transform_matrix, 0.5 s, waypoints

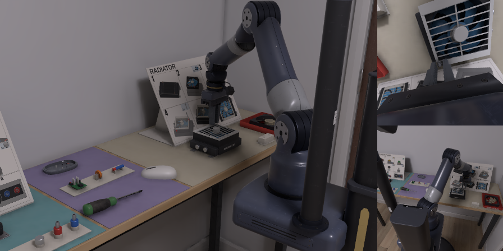R 511 -261 78, -1 0 -100, 3 100 0, 16. Base. Camera -452 1210 692, 56 -76 -34, -80 -60 3
matrix: -0.999 0.033 -0.007 0.511 0.033 0.999 0.003 -0.261 0.007 0.003 -1.000 0.078; gripper: 0.016
base: 0.000 0.000 0.000

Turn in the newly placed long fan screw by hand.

matrix: -0.406 -0.914 -0.003 0.511 -0.914 0.406 0.006 -0.261 -0.004 0.005 -1.000 0.078
